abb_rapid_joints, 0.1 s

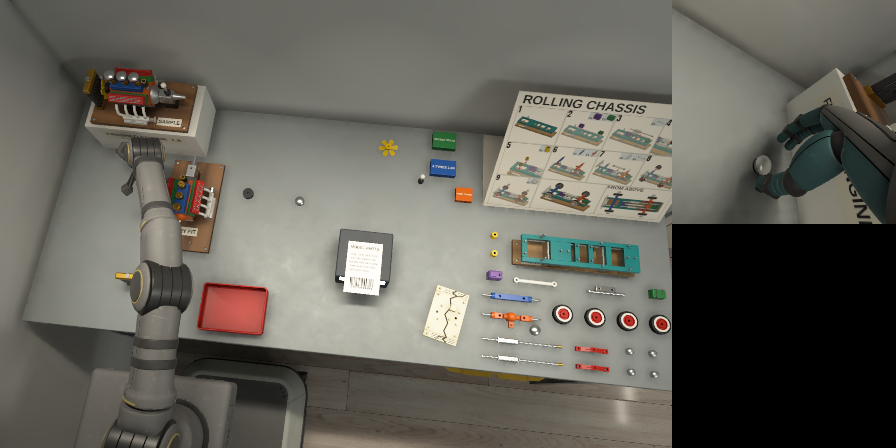R joints 5 71 42 50 -16 41 -44, 642 212 38, 0 0 -100, 56 83 -1, 44, tips 13 11 105, 18 68 106, 3 68 105. Torso joints 522. Base. Camera 182 -310 1153, 31 3 -95, 10 -99 0
MoveAbsJ [5.5,71.0,42.2,50.0,-16.2,40.6,-43.9], vmax, fine, tool0;
g_MoveTo 44.3;
Set_thumb [12.6,10.7,105.0];
Set_index [17.5,67.7,105.6];
Set_middle [3.4,67.6,105.4];
Set_torso [521.9];
Set_base [0.0,0.0,0.0];

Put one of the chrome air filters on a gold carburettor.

MoveAbsJ [5.6,71.4,42.2,50.2,-16.3,40.1,-44.1], vmax, fine, tool0;
g_MoveTo 43.4;
Set_thumb [12.6,12.6,105.0];
Set_index [17.5,66.3,105.6];
Set_middle [3.4,66.1,105.4];
Set_base [0.0,-0.1,0.0];
